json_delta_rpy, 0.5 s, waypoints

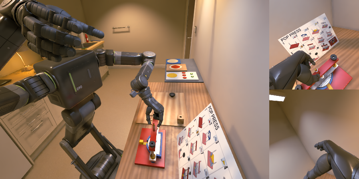R 492 -273 685, 85 35 -39, 45 -88 18, 96, tips 15 -12 123, 21 106 124, 4 106 125, -13 107 122, -28 104 102. L 470 39 186, -1 -27 -96, -100 -4 2, 20, tips 15 -23 124, 15 -71 126, 6 -44 74, -10 -41 66, -21 -39 60. Base. Camera 693 -460 716, -47 73 -50, 87 49 -10

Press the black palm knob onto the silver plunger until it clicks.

{"right": {"position": {"x": -0.1, "y": -0.2, "z": -0.1}}, "left": {"position": {"x": -0.3, "y": -0.3, "z": 3.4}, "rotation": {"roll": 0.1, "pitch": 0.1, "yaw": 0.0}, "grip": 0.39, "thumb": {"thumb_x": 0.0, "thumb_y": 14.0, "thumb_z": 1.0}, "index": {"index_x": 2.0, "index_y": -15.7, "index_z": 1.0}, "middle": {"middle_x": -1.5, "middle_y": -6.0, "middle_z": 22.1}, "ring": {"ring_x": 0.0, "ring_y": -0.1, "ring_z": -0.6}, "little": {"little_x": 0.2, "little_y": 0.1, "little_z": 0.0}}, "base": {"forward": 0.0, "left": -0.1, "turn_left": 0.0}}
